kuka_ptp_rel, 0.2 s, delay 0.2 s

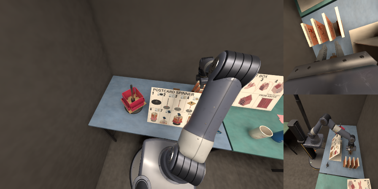R joints 15 47 67 -20 57 -93, 604 -212 206, 10 -32 -94, -99 2 -11, 28. Torso joints 555. Base. Head 10 53. Camera 15 165 772, 59 10 -80, 17 -99 0

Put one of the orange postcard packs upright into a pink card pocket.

PTP_REL {A1 0.09, A2 1.53, A3 -1.48, A4 -1.14, A5 1.26, A6 -0.06}
